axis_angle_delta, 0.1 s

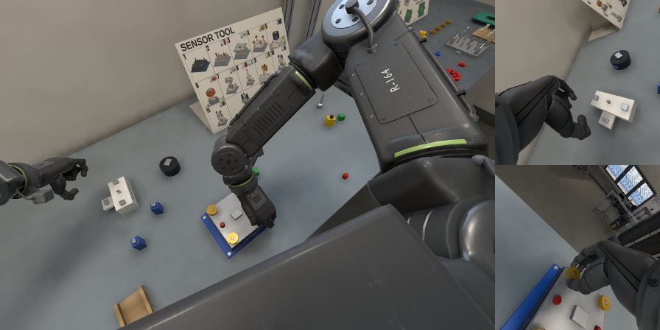R 271 -129 66, 1 0 -100, -95 -31 -1, 19, tips 13 24 104, 21 56 105, 5 56 105, -8 33 53, -17 33 47. L 492 257 131, 0 0 -100, -92 40 0, 20, tips 14 -17 90, 14 -62 92, 5 -36 62, -8 -34 55, -18 -32 50. Base. Head -23 57. Camera 118 -26 584, 50 -21 -84, -39 -92 0

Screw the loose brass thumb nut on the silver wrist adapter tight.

right position: 0.0 0.0 -0.1; rotation: 0.02 0.01 -1.00 35.5; gripper: 0.5; thumb: 0.2 1.9 -0.7; index: -0.2 -1.0 -0.3; middle: 0.0 -0.9 -0.4; ring: 0.0 0.0 -0.1; little: 0.0 0.0 -0.1
left position: 0.0 -0.1 0.0; rotation: 0.86 -0.51 0.02 0.1; gripper: 2.0; thumb: 0.0 0.1 0.1; index: 0.1 0.0 0.0; middle: 0.0 0.0 0.0; ring: 0.0 0.0 0.0; little: 0.1 0.0 -0.1
base: 0.0 0.0 0.0
